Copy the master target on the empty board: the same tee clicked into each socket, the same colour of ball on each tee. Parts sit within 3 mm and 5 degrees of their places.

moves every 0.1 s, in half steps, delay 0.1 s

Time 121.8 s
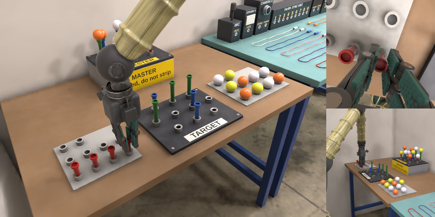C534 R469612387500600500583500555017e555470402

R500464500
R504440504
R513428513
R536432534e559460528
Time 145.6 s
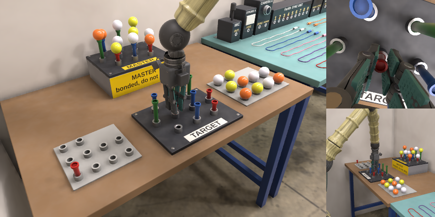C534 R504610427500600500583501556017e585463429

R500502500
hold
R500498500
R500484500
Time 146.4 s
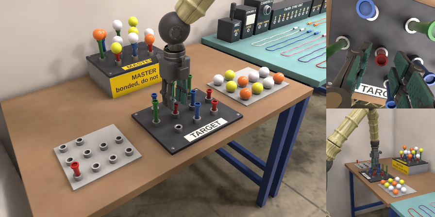C534 R503603427500600500583500556039e589460429

R455434455e493484469
R437460439e464496462
R430486431e443508460
R426506430e431516459
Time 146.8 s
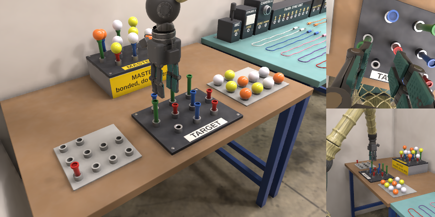C534 R494589419500600500583500556039e589456422

R426512428e429522460
R426516428500500500500e429526458
R423516426e429528456
R423516426e431530455
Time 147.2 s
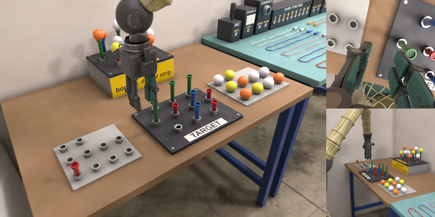C534 R478591404501600500583499556039e574460413

R426516428e435532455
R426516428e437534455
R426516428e438536452
R428518428e440540452
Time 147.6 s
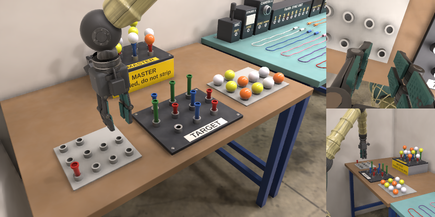C534 R461594388501600500583499556039e559467403

R428518430
R435518439
R444518446
R455520457e463536476
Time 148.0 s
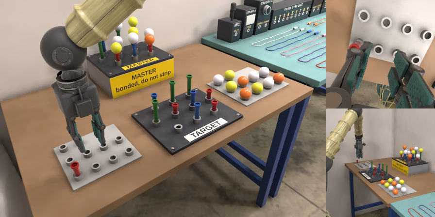C534 R446598374501600500583499556039e546476393

R466520468e471536495
R480516482e481530510
R491514491e492520515
hold
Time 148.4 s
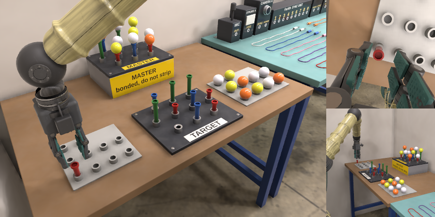C534 R438602366501600500583499556039e539484391

hold
hold
hold
hold
R500500502
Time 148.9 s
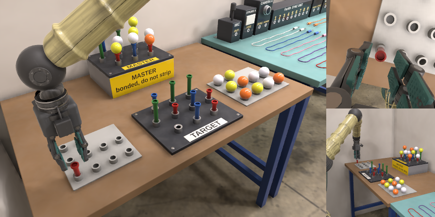C534 R438603366500600500583500556039e539485392

hold
hold
hold
R500512500
R500524500
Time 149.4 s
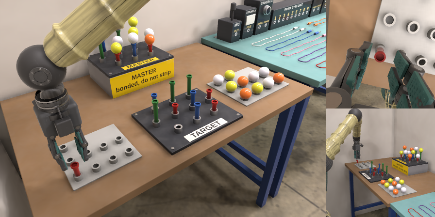C534 R438603366500600500583500556039e539485392

R500534498
R500534498
R500526498
R500516500
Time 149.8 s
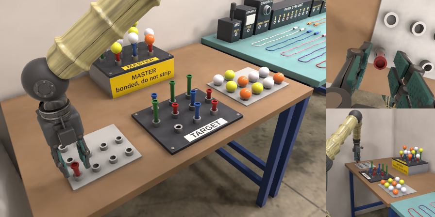C534 R438610366500600500583500556039e537488391

R500508500
hold
hold
R502500500500500500461
hold
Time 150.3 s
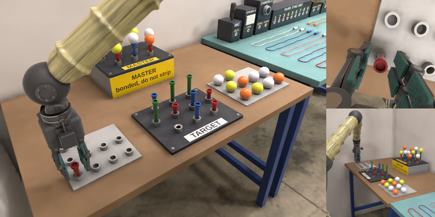C534 R438612366500600500583500556039e536489391

hold
hold
hold
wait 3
R500482500
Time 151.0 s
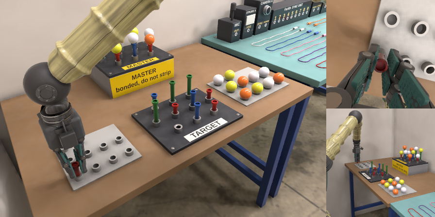C534 R438612366500600500583500556017e536489391

R500462500
R506448503e519474510
R519448512
R548460531
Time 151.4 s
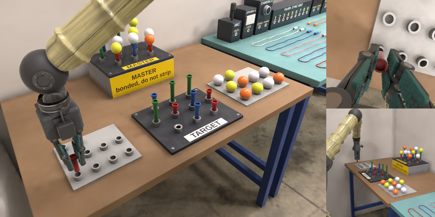C534 R439604366500600500583500556017e538485392

R574474548
R589486559e564448551
R595494562e564452555
R595498562e566456551
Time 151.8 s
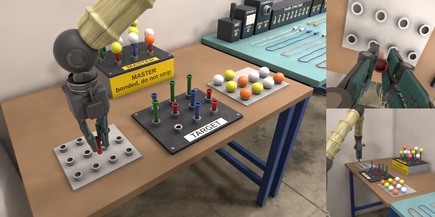C534 R455599377499600500583501556017e550474399

R595496562e566458547
R595498562e567462545
R595498562e569464543
R596500564e569468543
